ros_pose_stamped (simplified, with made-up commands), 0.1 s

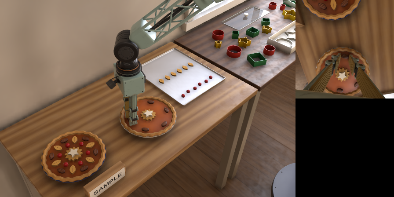R 725 -672 60, 0 0 -100, -35 -94 0, 35. Camera 1292 67 998, -49 -55 -67, -74 67 -1
pose: {position: {x: 0.7250, y: -0.6720, z: 0.0599}, orientation: {x: -0.985, y: 0.175, z: -0.001, w: 0.000}}
gripper: {position: 0.0347}

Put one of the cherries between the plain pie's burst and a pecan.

pose: {position: {x: 0.7250, y: -0.6720, z: 0.0679}, orientation: {x: -0.985, y: 0.175, z: -0.001, w: 0.000}}
